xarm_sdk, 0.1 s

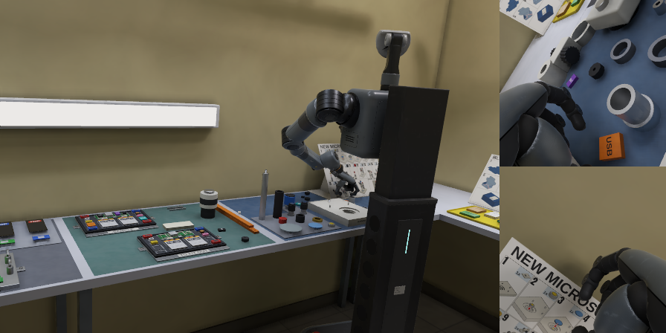R 588 -209 324, -1 0 -100, 98 22 -1, 16, tips 17 24 108, 26 69 109, 6 44 75, -13 40 67. L 477 -161 33, 19 -9 -98, 21 98 -5, 23, tips 17 -19 108, 26 -74 109, 6 -44 75, -13 -40 66. Base. Camera -1288 1035 588, 91 -35 -21, -34 -94 8
right.set_servo_cartesian([587.5, -208.5, 323.8, -179.7, -0.1, 102.6])
right.set_gripper_position(141)
right.move_thumb(17.4, 23.8, 108.0)
right.move_index(25.9, 68.7, 109.2)
right.move_middle(5.6, 43.8, 75.3)
right.move_ring(-13.1, 40.2, 67.2)
left.set_servo_cartesian([476.9, -160.8, 33.3, -177.3, 11.6, 168.6])
left.set_gripper_position(205)
left.move_thumb(16.9, -19.2, 108.0)
left.move_index(26.4, -73.7, 109.4)
left.move_middle(5.6, -44.1, 74.7)
left.move_ring(-13.1, -40.1, 66.2)
base.move(0.0, 0.0, 0.0)

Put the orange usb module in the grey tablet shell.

right.set_servo_cartesian([587.5, -208.6, 323.7, -179.7, -0.1, 102.6])
right.move_thumb(17.3, 24.0, 107.6)
right.move_index(25.9, 68.8, 109.2)
right.move_middle(5.6, 43.8, 75.4)
right.move_ring(-13.1, 40.2, 67.3)
left.set_servo_cartesian([468.6, -159.7, 22.1, -176.9, 11.7, 168.2])
left.set_gripper_position(206)
left.move_thumb(17.0, -19.5, 108.0)
left.move_index(26.0, -73.8, 109.3)
left.move_middle(5.6, -43.9, 74.2)
left.move_ring(-13.2, -40.1, 66.3)
